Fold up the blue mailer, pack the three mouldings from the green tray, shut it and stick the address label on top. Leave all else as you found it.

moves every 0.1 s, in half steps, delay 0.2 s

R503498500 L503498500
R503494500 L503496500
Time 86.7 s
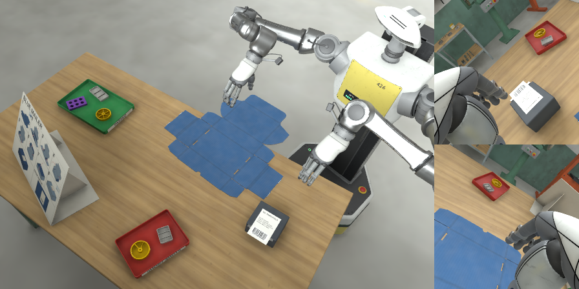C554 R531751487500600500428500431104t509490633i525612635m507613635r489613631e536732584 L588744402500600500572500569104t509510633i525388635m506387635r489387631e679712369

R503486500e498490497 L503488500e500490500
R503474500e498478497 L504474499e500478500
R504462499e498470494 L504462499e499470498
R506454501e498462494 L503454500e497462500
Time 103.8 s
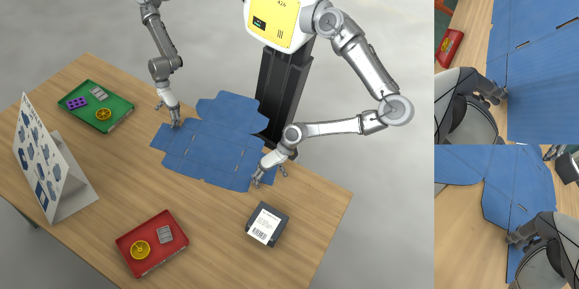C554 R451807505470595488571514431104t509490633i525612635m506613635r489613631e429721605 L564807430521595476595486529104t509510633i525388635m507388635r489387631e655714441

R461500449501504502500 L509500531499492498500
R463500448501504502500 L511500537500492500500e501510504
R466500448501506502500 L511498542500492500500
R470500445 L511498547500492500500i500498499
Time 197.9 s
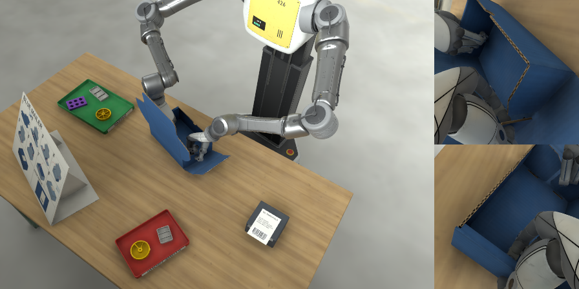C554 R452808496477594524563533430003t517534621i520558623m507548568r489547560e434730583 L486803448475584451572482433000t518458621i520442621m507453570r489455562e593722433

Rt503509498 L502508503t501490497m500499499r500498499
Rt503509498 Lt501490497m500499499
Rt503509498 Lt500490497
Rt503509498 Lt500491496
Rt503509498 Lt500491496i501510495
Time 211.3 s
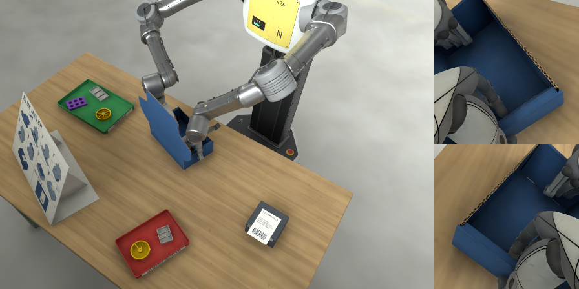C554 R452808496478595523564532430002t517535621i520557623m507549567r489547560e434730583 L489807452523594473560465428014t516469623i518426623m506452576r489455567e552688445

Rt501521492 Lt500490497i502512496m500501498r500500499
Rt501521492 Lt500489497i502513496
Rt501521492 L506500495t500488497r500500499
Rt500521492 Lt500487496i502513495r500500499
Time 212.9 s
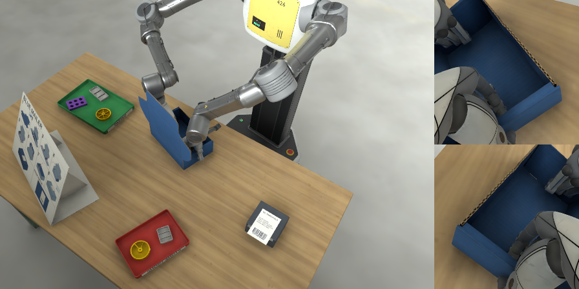C554 R452808496478595523564532430002t517534621i520557623m507548567r489547560e434730583 L489807451523593473560464428001t517463622i521441619m507452572r489454564e552688444

Rt500521492 L496498508490498493500t500497499i501502499m500500501r501500500
Rt500521491 L492496513483498488500t500501500i501500500m500500501r500500501
Rt500521491 L494496512488500491500i501499500r500500501
Rt500521492 L498496507t500500499
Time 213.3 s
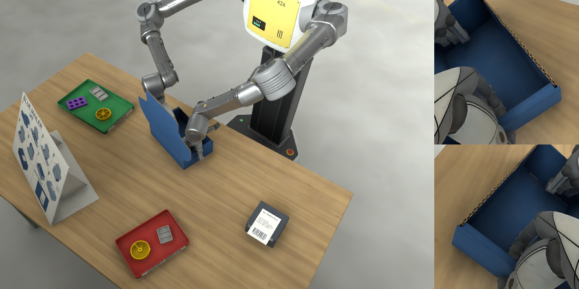C554 R452808496478595524564532430002t517534621i520557623m507548567r489547560e434730584 L489807451527591468558458430002t517464622i520440619m507452571r489454564e546686449

Rt500522492 L503494500i500498500
Rt500522492 L506492495t500501499i500496500
Rt500522492 L508492491t499505499i499493502m500501503r500501502e498496501
Rt500522491 L508494491i498492503m500501505r500502504e498498501
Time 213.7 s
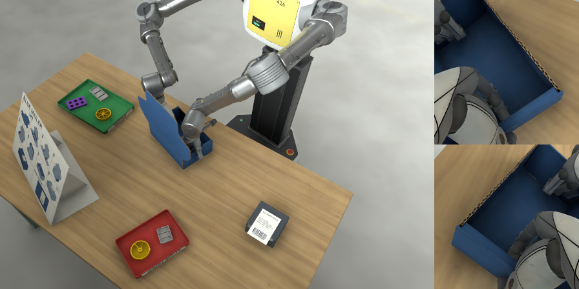C554 R452808496478595523564532430002t517534621i520557623m507548567r489547560e434730584 L489806452529589466557455432005t517466622i521439619m507452572r489454565e546685449

Rt500522491 L511494492t499504500i497492504m500500502r500502504e508502494
Rt500521491 L514496489t500501501m500500503r500500503
Rt500521491 L516496485m500500504r500501503
Rt500521492 L515498486m500500505r500501503
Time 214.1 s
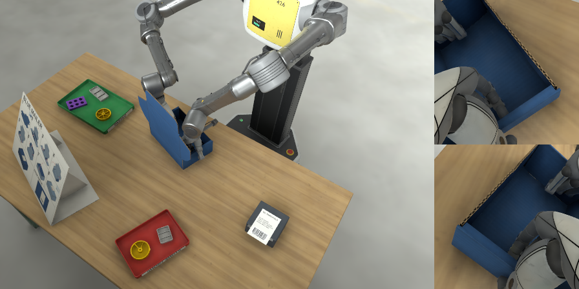C554 R452808496479595523564531430002t517534621i520557623m507548567r489547560e434730583 L490805451529589465557454432014t516471622i518429623m507452575r489455568e546683449

Rt500521492 L513500488500498500500m500500505
Rt500521492 Lm500501505r501503503
Rt500521492 Lm500502505
Rt500521492 L511504492
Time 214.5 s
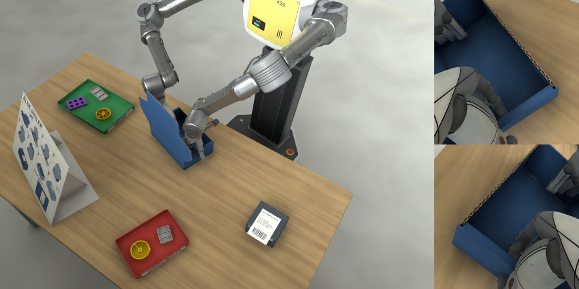C554 R453808495479595523564532430002t517535621i520558623m507549568r489547560e434730583 L491804449529589464557454432016t516471622i518428624m507451580r489454570e547682449

Rt500521491 Lr500504503
R496506508t499520491 Lm500501501r500504502
Rt499520491 L511504492t500497500i500502500m500500499r500502501
Rt499520492 L510502493499496498500t500498500i500501500m500500497r500500499
Rt499520492 L510502493496496495500t501490497i502509497m500500496r500500498
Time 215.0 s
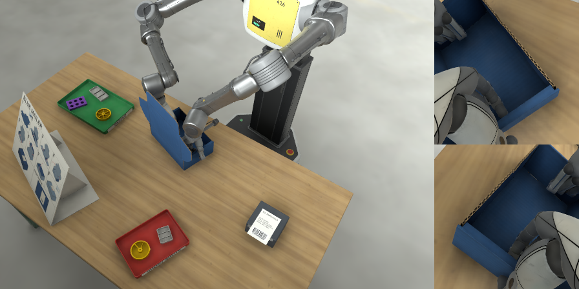C554 R453808495479595523564532430002t517535621i520558623m507549568r489547560e434730583 L490804450529588464556453432014t516471622i518428624m507454583r489457572e546682449

Rt499521492 L506500495495498494500t502481493i504519491r500500497
Rt499521492 L506498498496498495500t503474490i505525487m500500496r500500497
Rt499521492 Lt499505502i499499501m500500499r500501500
Rt499521491 Lt498508503i498499502m500500501r500501502
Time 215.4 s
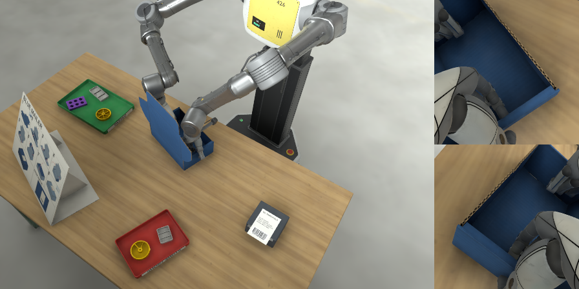C554 R453808495479595523564532430002t517535621i520558623m507549568r489547560e434730583 L490804449533586460554448434002t518461620i520433622m507453580r489456570e544682451

Rt499521491 Lt498509503i499498503r500500503
Rt499521491 Lt499505501m500500502r500501503
Rt499521491 Lt500501500
Rt499521492 L506502495500498500500t500499500i500501500
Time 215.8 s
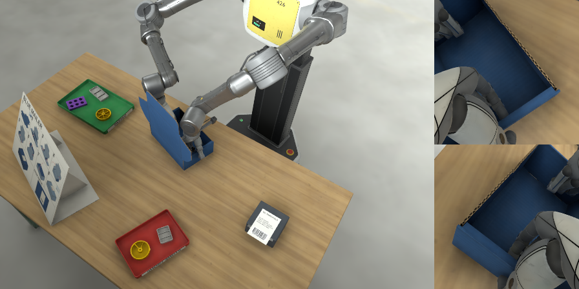C554 R453808495478595523564532430002t517535621i520558623m507549568r489547560e434730583 L491804449533586460555448434010t517468623i518431624m507453580r489456570e544681451

Rt499521492 Li500501499
Rt499521492 Lt500499500
Rt499521491 Lt500497499i500502499r500501501
Rt499521491 L506504498505500504500t501497499i501504499m500500499r500501500
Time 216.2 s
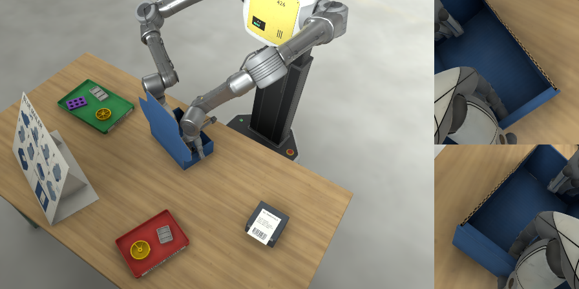C554 R453808495478595523564532430002t517535621i520558623m507549568r489547560e434730583 L491804449533585460555448435010t517468623i518431624m507453580r489456571e543681452

Rt499521491 L504504499510500507500t500494498i501506498m500500497r500500498
Rt499521491 L504504499512498509500t500496499r500500497
Rt499521492 L504504499512498509500t500496499i501505498m500500496r500500497
Rt499521491 L503502500512498509500t500497500i501504499m500500497r500500497
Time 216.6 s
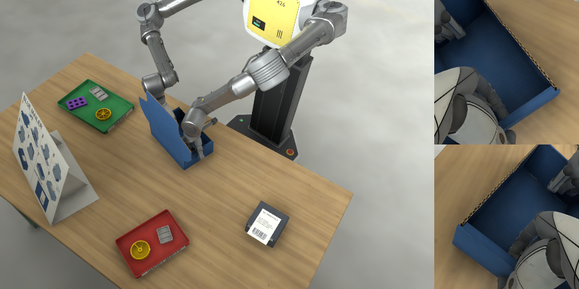C554 R452808495478595523564532430002t517535621i520558623m507549568r489547560e434730583 L490804450530589464557453432003t518463621i519434623m507453578r489456569e546683449

Rt499521491 L503502500512498509500t500496499i500504499m500500497
Rt499521491 L502502499510500510500t500494499i500504499m500500498r500500497
Rt499521491 L502502499509500508500t500492498i500504499m500500498
Rt499521492 L503502500506498505500t501491498m500500498r500500498
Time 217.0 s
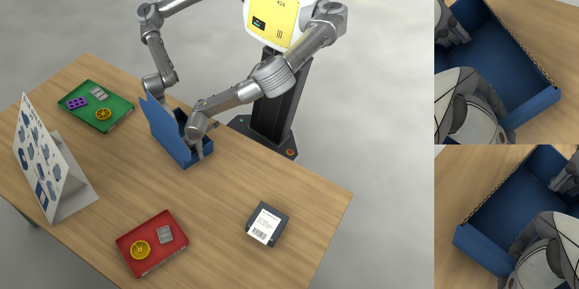C554 R452808495478595523564532430002t517535621i520558623m507549568r489547560e434730583 L489805450524592471559462429002t517463622i519438622m507453574r489455567e551686445

Rt499521492 Lt501490497i501504499m500500498r500500498
Rt499521492 Lt501489497m500500497
Rt499521492 Lt501488496i501505498r500500498
Rt499521492 Lt501487496m500500497r500500498
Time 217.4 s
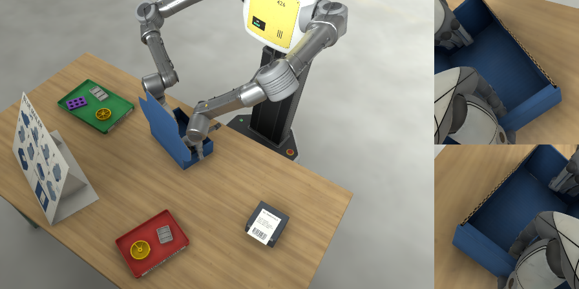C554 R452808495478595523564532430002t517535621i520557623m507549568r489547560e434730583 L489805451523593473559464428001t517463622i520439622m507452572r489453566e552687444

Rt498521492 Lt502487495i501506497
Rt498519493i503481489 Lt502486495m500500497r500500498
R498504507501502502500t498516494i503484491 Lt502485495i501507497r500500498
R498504507500504500500t498511496i502489494 L503500500t502485495r500500498
Rt499503499i500497499 Lt502485495m500501498r500500498
R499502506500502500500t500499500i500501500 Lt502486495
R499502506499502498500 Lt502486495r500501498
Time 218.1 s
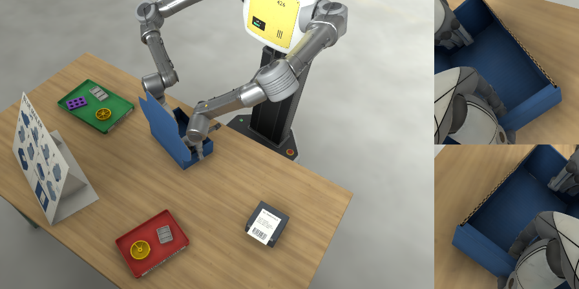C554 R452808496479595523563531429003t517534621i520558623m507549568r489547560e434730584 L489805451523594473560465428002t518463622i519439622m507450570r489452564e553687444

R499502506499504498500
R499500506499504498500 L503500500500500500500
R501500504496504498500t500499500i500503500 Le497506502
Rt499494500i499508500m500500502r500499502
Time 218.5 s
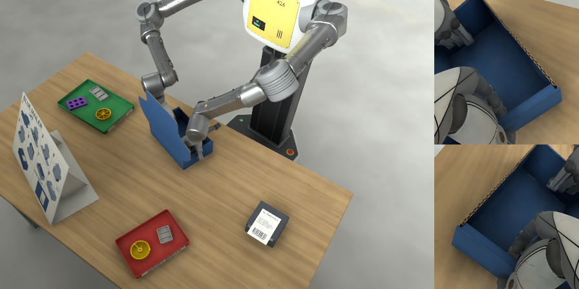C554 R452808496480595523563530428005t517532622i520558623m507549567r489547560e434730585 L489805451523593473559464428002t518463622i519439622m507450570r488452562e552687444

R500498503498504497500t500497500i499505500m500498504r500499503 Lm500501498r500501498
R500498503t499494500i498508500m500499507r501496505 L504500499500498500500
R498490504496502498500t500497500i499506500m500499506r500497506
R499460506492502493500t499494500i499509500m500500507r500497511
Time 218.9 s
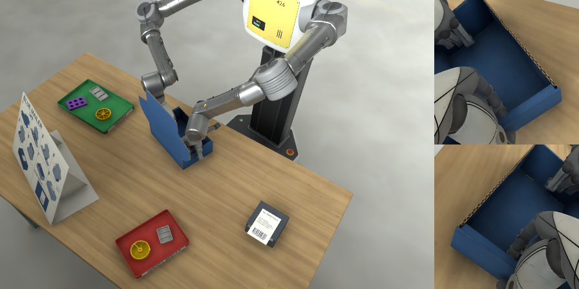C554 R453808496482596522562528427011t516528622i519565623m507547570r489547561e434730586 L489805451523593472559464428002t518463622i519439622m507450569r488453561e551686445

R501430504490504490500t499497500i499505500m500500502r500498510
R505418504487506490500t499494500i499506500m500500504r500498508
R518422501487514490500t499492503i499508500
R549438495488534487500t498491506i499510502m500500503r500500498 Lt502486494i501507497
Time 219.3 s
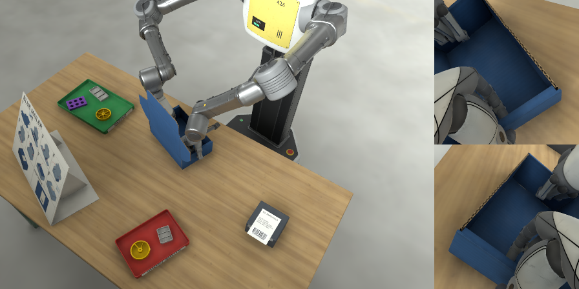C554 R453798496486598517562522424021t515523622i518573623m507547577r489544573e431725591 L489805451523593473559464428001t518462622i519439622m507451568r488453560e552686444

R574454494488552487500t497486510i499511505r500501496
R585466493489560488500t497487509i500509507
R590472489488560487500t499497503i500503502
R589478482486560488500t500499502i500503503
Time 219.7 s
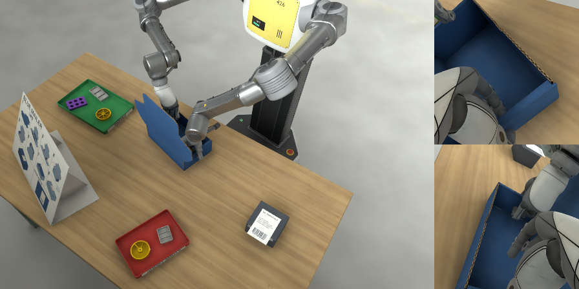C554 R464786495498600510539510408040t512510630i516585627m507547580r489543572e433730598 L489805451524593473559464428001t518462621i519439622m507451568r488453560e552686444

R588484473487560490500t500497501i500505505
R584494461486560491500t499493501i500508506
R582502450484560492500i500507504
R582510440485560494500
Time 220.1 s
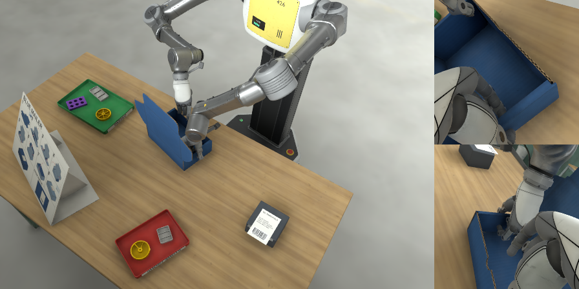C554 R483782490509600498495499400048t511506634i516592633m507547580r489544572e446751594 L489805451524593473559464428001t518462621i519439622m507451568r488453560e552687444

R582514435485560494500t500500501
R582516433484560495500t500501500
R574514441486554498500t500502500e617550426
R545506466493532500500t500503500
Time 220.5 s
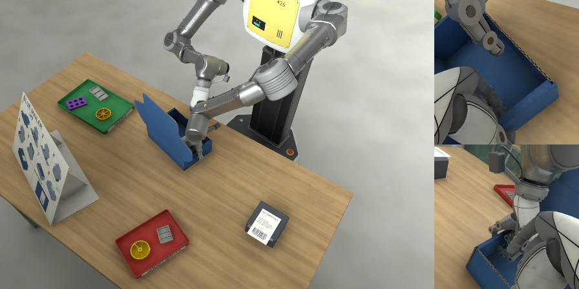C554 R500784476511598483451490413054t511502634i516597635m507547580r489544572e472771579 L489805451523593473559464428001t518462621i519439622m507451568r488453560e552687444

hold
hold
hold
Li501506498
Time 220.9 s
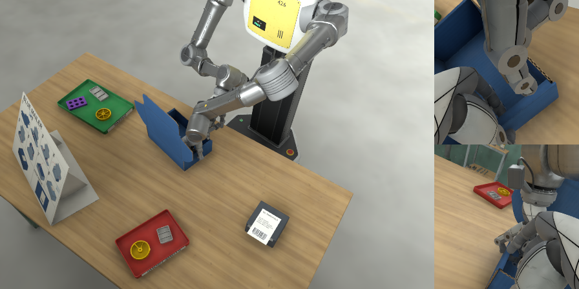C554 R507786470507597476435487425051t511505634i516597635m507547580r489544572e481774573 L489805450523593473560464428001t518462621i519439622m507451568r488453560e552687444

R503500500
hold
R502498503
hold
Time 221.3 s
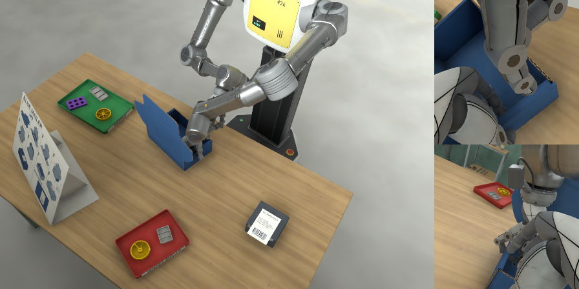C554 R507786470507597476436486425051t511505634i516597635m507547580r489544572e481774573 L489805450523593473560464428001t518462621i519439622m507451568r488453560e552687444

R501498502
hold
hold
R495508504499494498500
R487522510497486500500
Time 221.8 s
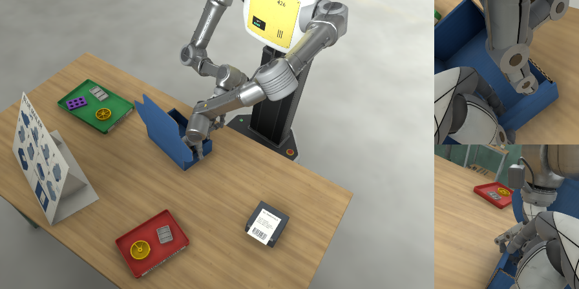C554 R507786470507597476436486425051t511505634i516597635m507547580r489544572e481774573 L489805450523593473560464428001t518462621i519439622m507451568r488453560e552687444

R487532510498486501500
R495534504
R500528500 L501502502
R501522502 L503504500
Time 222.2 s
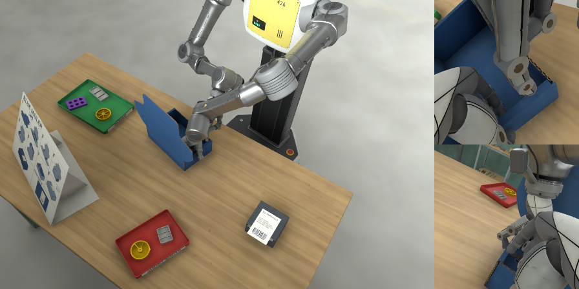C554 R505792471509597476442486420051t511505634i516598635m507547580r489544572e478774579 L489805451524593473560464428001t518462621i519439622m507451568r488453560e552687444

R501528502 L501508502
R500534500i500498501 L501510502
R499532498
Ri500496501
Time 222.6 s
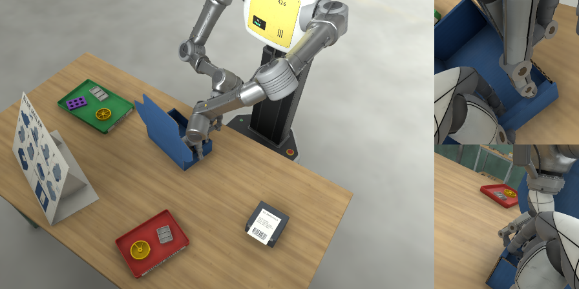C554 R506793471507596472442482421052t511505634i516600635m507547580r489544572e478775581 L489805451523593472560464428002t518463621i519439622m507451568r488453560e552688444

R498530497
Ri500495501
Ri500495501
hold
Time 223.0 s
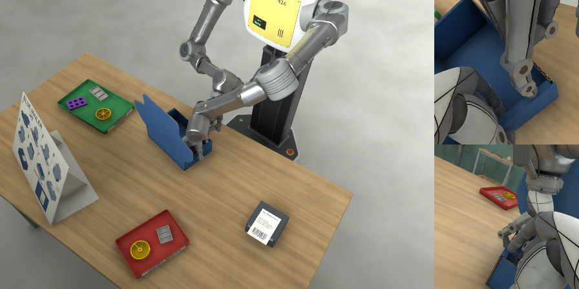C554 R505793471506595471442480421052t511505634i516599635m507547580r489544572e479775581 L489805450523593473560464428002t518463621i519439622m507451568r488453560e552688444

Ri500494501 Lt503487496i501505499
R499530498 L501504502t501494498i500502499
R497534500 L501502502t500501500i500499500m500500501
Ri500493502 L501500502m500499500
Li500499500m500499500
R499534498 Lt500500499i500499500m500500499
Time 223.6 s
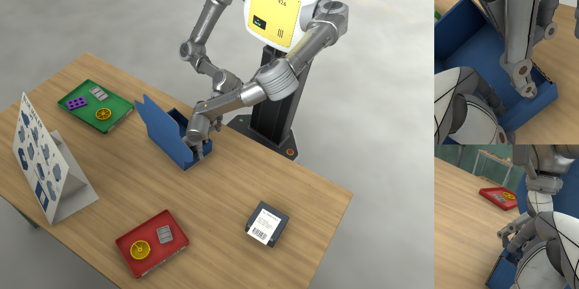C554 R505793471506595470442479421052t511505634i517599635m507547580r489544572e479775582 L489805451523593473560464428004t517465621i519438622m507451568r488453560e552688444

Ri499492501e493494490 Lt500501500i500498500m500501500
Lt499504500i499496500
hold
hold
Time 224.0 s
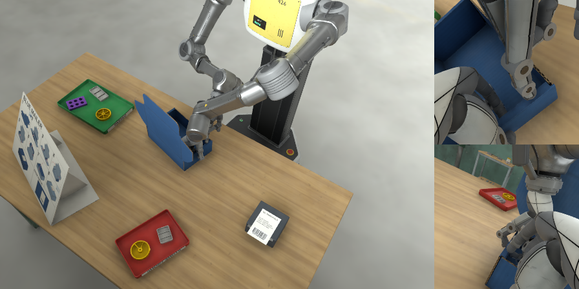C554 R505793471506595470442479421052t511505634i516598636m507547580r489544572e478775582 L489805451523593473560464428007t517466621i519436622m507451568r488453560e552688444

Ri499492501 Li500496500m500501505r500502504
Lt500500501i499496501m500502508r500501505
Ri499491500 Lm500502508r500501506
L499502498t500500501m500500506r501501506
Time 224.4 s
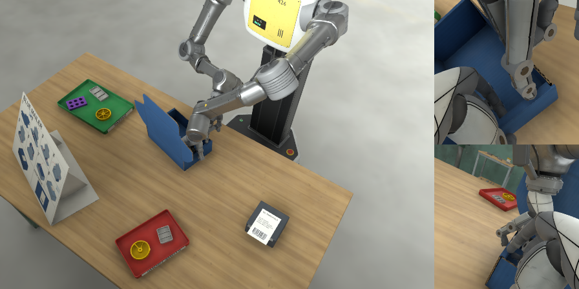C554 R505793471506595470442479421052t511505634i516598636m507547580r489544572e478775582 L489805451523593473560464428011t517469621i518431623m507452572r489455563e552688444

L499504496i500499500m500500504r501501505
Ri500490501 Lr501502504
Lm500500502r500501503
hold
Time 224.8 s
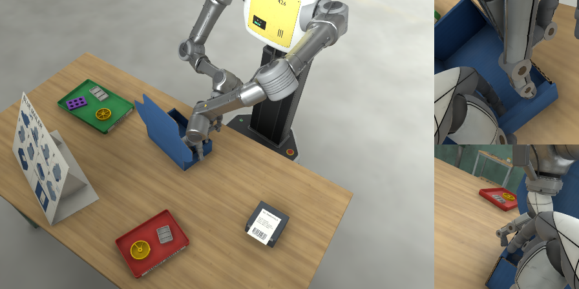C554 R505793471506595470442479421051t511505634i516598635m507547580r489544572e478775582 L489806451523593473560464428012t516469622i518429623m507453579r490456570e552689444

Ri500489501
Lt500497500i500502500m500500501
Ri500489502 L500500497t501495500i500504500
Lt501495500i500504500
Ri499489502 Lt501495500i501505500
L500502497t501495500i501505500
Ri499488501 Lt500499500
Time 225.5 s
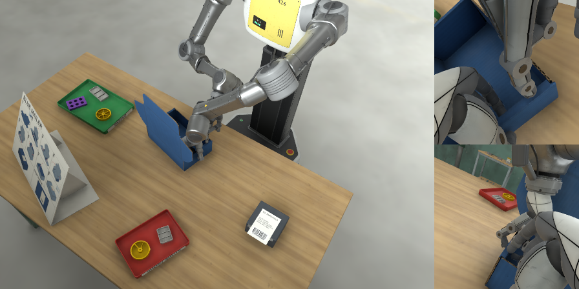C554 R505793471506595470442479421051t511505634i516598636m507547580r489544572e478775582 L489806450523593473560464428006t517465622i518432624m507453580r489457571e552688444

Lt500501500i500505500
Li500505500
Ri500487500 Li500505500
Lt501493498i501504498m500500499r500500499
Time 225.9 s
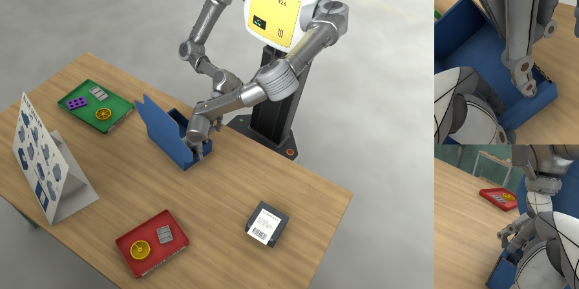C554 R505793471506595470442479421051t511505634i516598636m507547580r489544572e478775581 L489806450523593473560464428002t517464623i519438624m507453580r489457571e552689444

Lt501484494i502511493m500500497r500500497
Lt503477490i504518488m500500496
Ri500487501 Lt502479491i504519488r500500497
R498538501i499486501 L502502499t502479491i504520488m500500497r500500497
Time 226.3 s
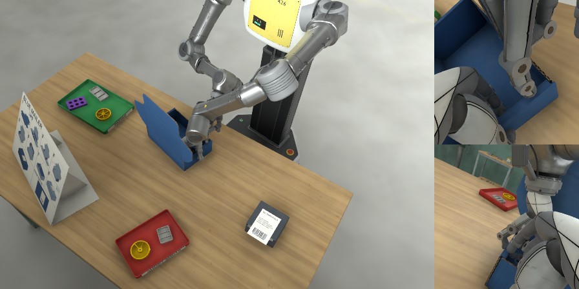C554 R505793471506595470442479421051t511505634i516598635m507547580r489544572e478775581 L489806450523593473560464428000t518462622i519438623m507453578r489456569e552689444

R500542503 L502504499t502479491m500500497r500500497
Lt502479491m500500497r500500497
Lt502479491m500500497r500500497
Lt502479491m500500497
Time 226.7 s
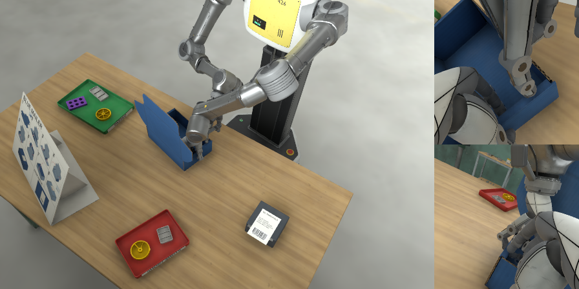C554 R505794471506595469443478421052t511505634i516599635m507547580r489544572e478775582 L489806450523593473560464428000t518462622i519439623m507453574r489455567e552689444

Ri500484501 L502504499499500498500t502479491m500500497r500499497
Lt502478491m500500497
Lt502478491m500500497r500499497
Ri500483501 Lt502480492i503518490m500500497r500499497
R499536498 L503504498503498500500t502481493i503516491m500500497
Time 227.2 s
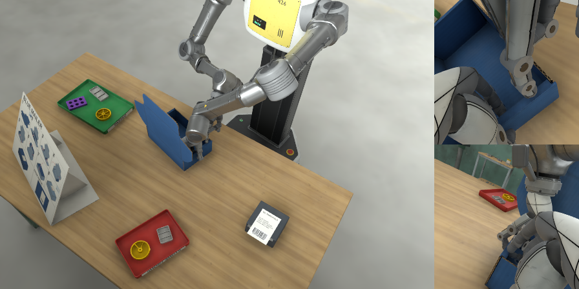C554 R505794471506595469443478421052t511505634i516599635m507547580r489544572e478775582 L489806450523593472560464429000t518462622i519439623m507452571r489454564e552689444

R497532500 L503502498t501488496i502511495m500500498
R498530501i499483501 L503502498501498502500t500497499i500503499m500500501r500500501
R498526501i499483501 L502502499502498503500t500501500i500499500m500501501
R501524502 L503502498504496502500i500499500r500501502
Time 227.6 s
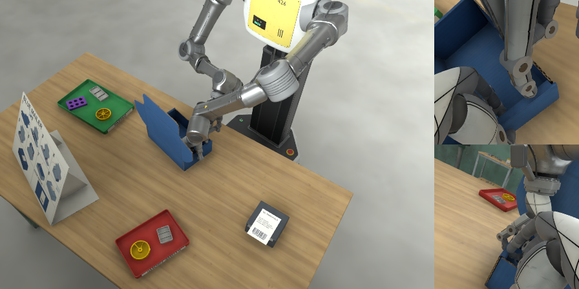C554 R505793471506595470443478421051t511505634i517598635m507547580r489544572e478775582 L489806450523594474561465429001t518462622i519439623m507451569r489453561e553689444

R501522502 L503502498504496502500t500499500m500501501
R500518503 L503502498502498503500t500499500
R500516503i499483500 L503500498502496503500t500501499i500498500
R500514503 L503500498505496504500t499505499i499493500m500501502r500501502
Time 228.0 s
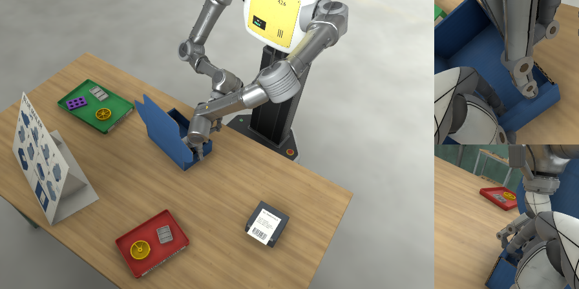C554 R505793471507596471442480421051t511505634i517597636m507547580r489544572e477775581 L489806450522595476563468430004t517465623i519438623m507451570r489454562e554689443

R501510504 L503500498505496504500t500501499i499497500m500500503r500502504
R501508504 L503500498504496502500t499503499i499495500m500502505r500502505
R502498503 L504496502504496502500t500502500m500501506r500503506
R502476503i499488499 L504482502505498504500t499505500i499493500m500500503r500502506
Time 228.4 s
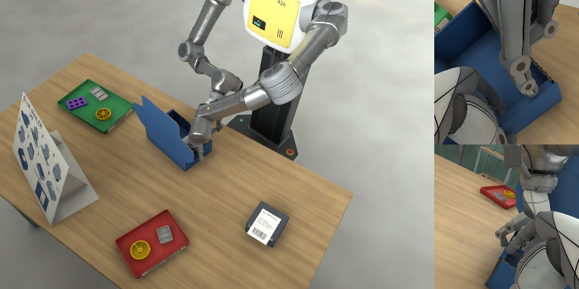C554 R505792471508596473442482420050t511505634i516595636m507547580r489544572e477774580 L489806450520596478566471430009t517468622i519434623m507452572r489455564e556689442

R496452508506500498500i500492499 L502468503505500506500t499507500i499491500m500500504r500501506e518486487
R479438529507492500500i500508500e459476496 L502462503505500506500i499493500r500500503e517482489
R460442553510484503500i501513500e435466524 L501460502506500505500t499503500m500500503r500499500e519486488
R443458571509480506500i501513500e425462550 L501462502505500504500e522492489
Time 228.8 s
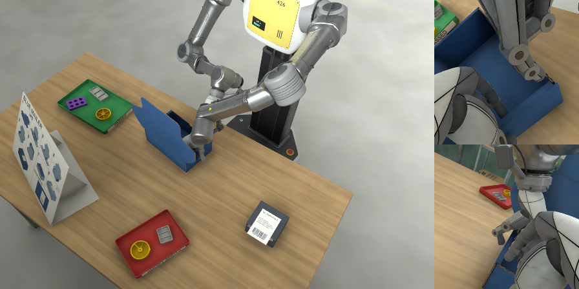C554 R504786472509597476443486419043t511505634i515582635m507547580r489544572e473772578 L489801450517597482567475430018t516473622i518425623m507453578r489457572e559685439

R437472578512478506500e422458569 L501464502505500504500e522492489
R436476581512476506500e423448577 L501462502505500504500
R446478571511478504500 L501466502504500505500
R470488540507488502500i500501500 L502482503
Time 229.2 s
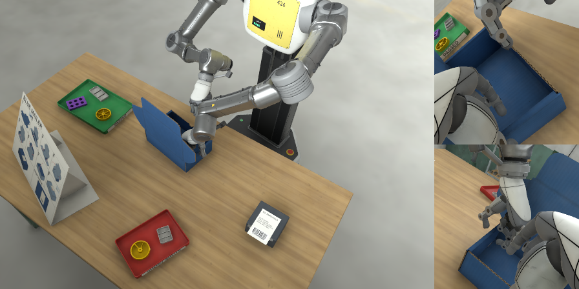C554 R491777488508599485456490411050t511505634i516596635m507547580r489544572e457763592 L489793450514598486568480429021t515475622i517423623m507453580r489456571e564681437

R492496513
hold
hold
hold
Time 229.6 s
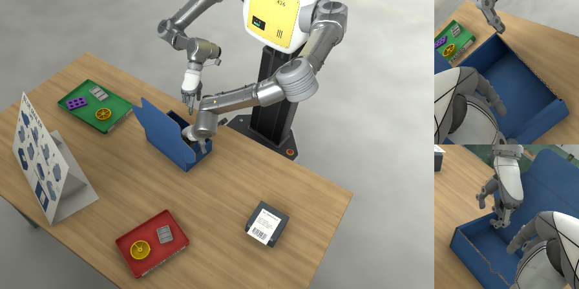C554 R486775495508599489464493407051t511505634i516597635m507547580r489544572e453759598 L489790450512598487568482429021t515475622i517423623m507453580r489456571e565680436

hold
L504498505
L504498505
L502498503
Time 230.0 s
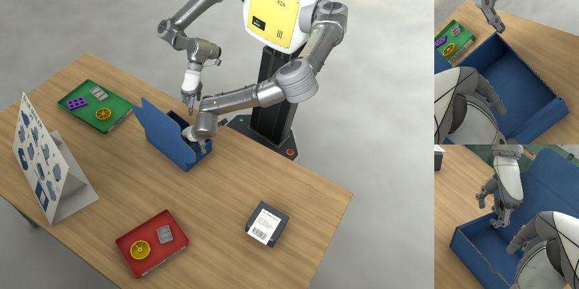C554 R486775495508599489464493407051t511505634i516597635m507547580r489544572e453759598 L489790450512598487568482429021t515475622i517423623m507453580r489456571e565680436

hold
hold
L532470489
L562446476
L584456471e572460476
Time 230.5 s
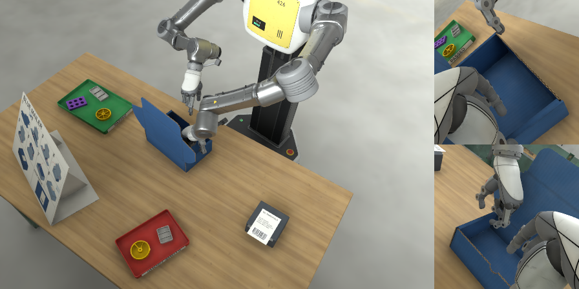C554 R486775495508599489463493407051t511505634i516597635m507547580r489544572e453759598 L490789451513598487568482429021t515475622i517423623m507453580r489456571e568677435

L591482474
L591514481
L588536491
L592536498e549504488
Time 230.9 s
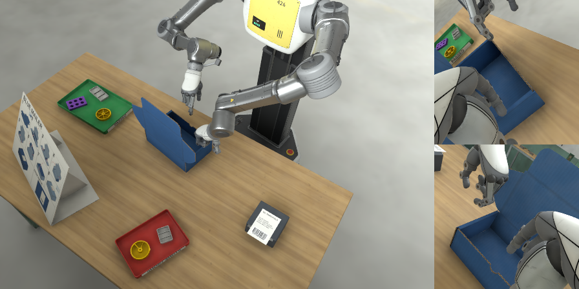C554 R486775495508599489464493407051t511505634i516597635m507547580r489544572e453759598 L507782444512598487568482429021t515475622i517423623m507453580r489456571e584670430

L589526505e544496492
L556512508e526498495
Le510506497
hold
